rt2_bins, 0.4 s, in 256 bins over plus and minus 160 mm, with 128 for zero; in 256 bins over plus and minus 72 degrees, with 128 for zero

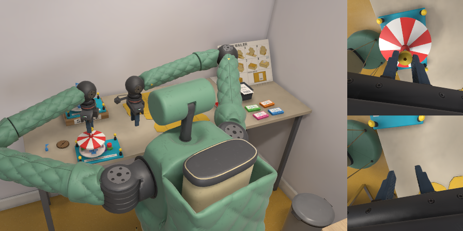R 568 -82 152, 0 0 -100, 99 -11 0, 40. L 608 137 163, 0 0 -100, 80 -60 0, 26. Camera -625 568 1155, 65 -49 -58, -56 -83 6

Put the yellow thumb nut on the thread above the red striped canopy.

0 128 128 128 128 128 128 162 128 128 120 128 128 128 216
